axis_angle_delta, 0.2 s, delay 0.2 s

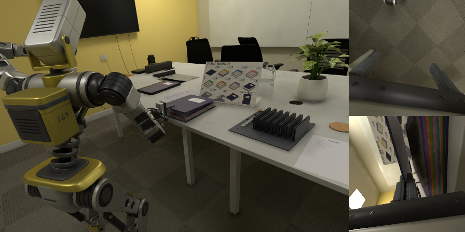R 637 -192 67, 89 -46 -6, -5 3 -100, 3. L 364 301 274, 0 0 -100, 0 100 0, 110. Base. Camera -517 -634 548, 86 32 -40, 31 -95 -10

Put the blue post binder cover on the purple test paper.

right position: 0.0 0.0 -0.3; rotation: -0.81 -0.57 -0.16 0.3; gripper: 0.0
left position: 0.0 0.0 0.0
base: 0.0 0.0 0.0
